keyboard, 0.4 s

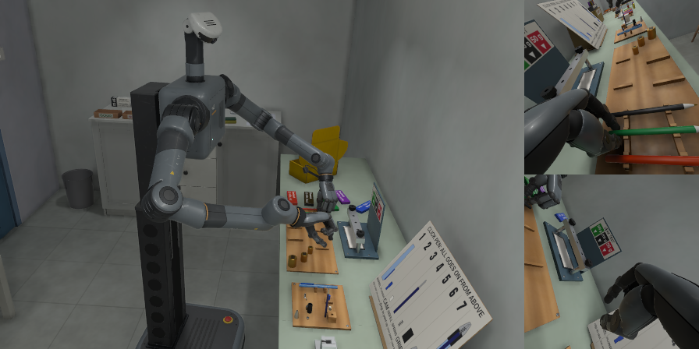R 242 746 1160, 52 85 -12, 75 -39 53, 8, tips 16 29 124, 25 63 125, 6 44 75, -13 40 67. L 284 876 1570, -20 98 -3, -38 -5 92, 0, tips 16 -37 124, 24 -58 126, 6 -44 75, -13 -40 66. Base. Camera 897, 2 41 91, 100 -4 0

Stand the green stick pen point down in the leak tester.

L> r4 thumb 1 -5 -2 index 0 4 -2 middle 0 0 -3 ring 0 0 -2
